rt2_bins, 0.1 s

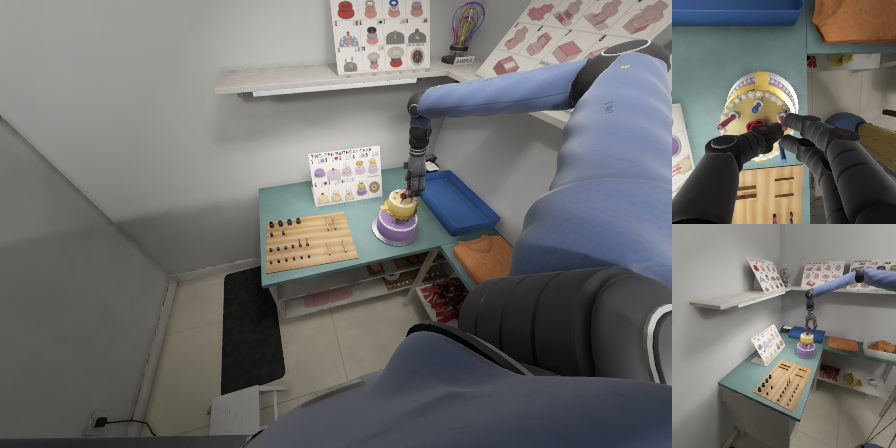R 653 -714 281, -14 -4 -99, -93 36 12, 0, tips 0 -11 177, 15 10 179, -15 6 177. Base. Camera 127 -49 910, 60 -32 -73, -48 -88 0

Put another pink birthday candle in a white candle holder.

0 128 128 128 128 128 128 255 128 126 128 128 129 128 128 130 128 128 128 128
